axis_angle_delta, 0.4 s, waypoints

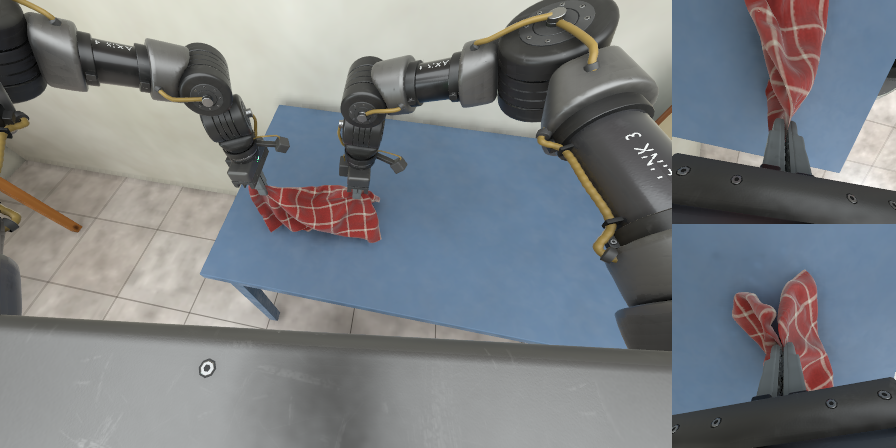R 534 -29 136, 0 0 -100, -100 5 0, 2. L 520 205 154, -1 -10 -100, -99 10 0, 2. Base. Head 3 60. Camera 117 3 697, 50 3 -87, 5 -100 0

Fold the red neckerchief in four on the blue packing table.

right position: -2.2 -1.5 3.6; rotation: 0.07 0.08 0.99 1.1; gripper: 0.0
left position: -1.0 -0.3 2.2; rotation: 0.51 -0.02 0.86 2.7; gripper: 0.0
base: 0.0 0.0 0.0
